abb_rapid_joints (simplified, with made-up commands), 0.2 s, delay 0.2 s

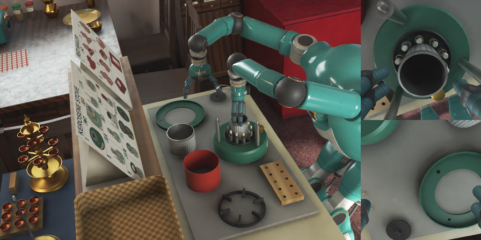R joints 115 80 -70 98 102 -98 58, 530 -288 172, 0 -1 -100, 97 -22 0, 126, tips 0 -72 146, 12 72 147, -12 72 147. L joints 144 35 -91 92 -63 81 -37, 444 -66 178, -1 0 -100, -49 -87 0, 79, tips 0 49 145, 12 -47 147, -12 -47 147. Torso joints 356. Base. Camera 929 1283 1245, -15 -79 -60, -96 26 -11
T_ROB_R: MoveAbsJ [115.1,80.4,-69.7,97.7,102.0,-97.7,57.9], v10, fine, tool0;
T_ROB_R: g_MoveTo 126.1;
T_ROB_R: Set_thumb [0.0,-72.2,145.9];
T_ROB_R: Set_index [11.5,71.7,146.6];
T_ROB_R: Set_middle [-11.5,71.7,146.7];
T_ROB_L: MoveAbsJ [143.9,35.2,-91.3,91.7,-62.7,80.9,-36.5], v10, fine, tool0;
T_ROB_L: g_MoveTo 79.1;
T_ROB_L: Set_thumb [0.0,49.0,145.4];
T_ROB_L: Set_index [11.5,-47.4,146.6];
T_ROB_L: Set_middle [-11.5,-47.1,146.7];
Set_torso [355.8];
Set_base [0.0,0.0,0.0];

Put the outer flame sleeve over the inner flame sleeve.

T_ROB_R: MoveAbsJ [117.3,66.4,-73.0,83.4,98.7,-96.1,62.8], v300, fine, tool0;
T_ROB_R: Set_thumb [0.0,-74.6,146.0];
T_ROB_R: Set_index [11.5,72.7,146.5];
T_ROB_R: Set_middle [-11.5,72.7,146.6];
T_ROB_L: MoveAbsJ [145.3,50.0,-89.5,101.1,-60.4,85.7,-40.7], v300, fine, tool0;
T_ROB_L: g_MoveTo 80.2;
T_ROB_L: Set_thumb [0.0,49.2,145.4];
T_ROB_L: Set_index [11.5,-48.3,146.6];
T_ROB_L: Set_middle [-11.5,-47.7,146.7];
Set_base [0.0,0.1,0.0];
